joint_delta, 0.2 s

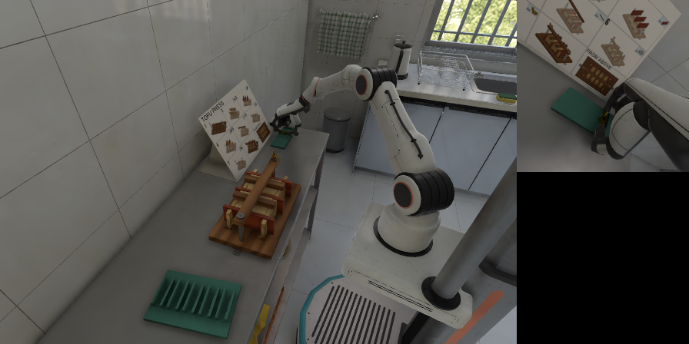R joints 44 53 67 29 51 -92, 679 -437 10, 0 0 -100, 99 13 0, 18, tips 24 39 154, 24 95 156, 9 62 91, -14 59 81, -31 58 74. Torso joints 499. Base. Camera 137 736 799, 40 -67 -63, -86 -51 0

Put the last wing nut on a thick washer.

R500486497484515513485t501506499i501494498m500500498r499501499l500501498 B500500500
